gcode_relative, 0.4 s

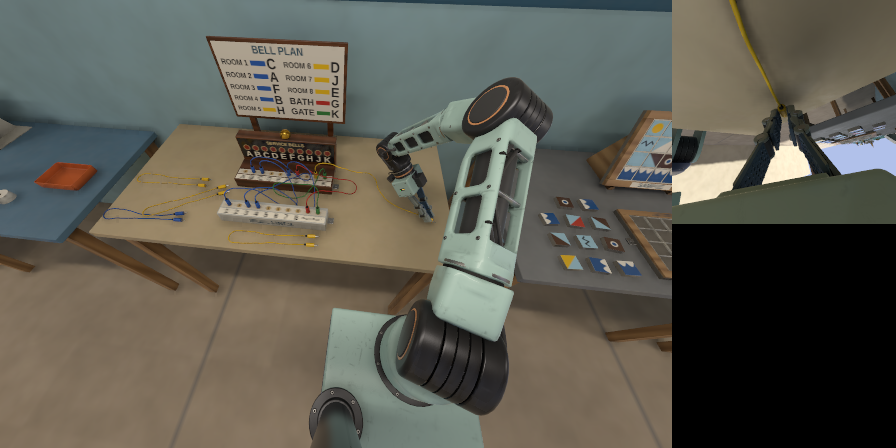R 489 -121 37, -32 -61 -73, 88 -47 0, 13. Base. Camera -10 144 687, 54 7 -84, 13 -99 0

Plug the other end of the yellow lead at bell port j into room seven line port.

G91 G1 X-1.8 Y39.5 Z80.5 A3.6 B-1.9 C-4.4 S0.0
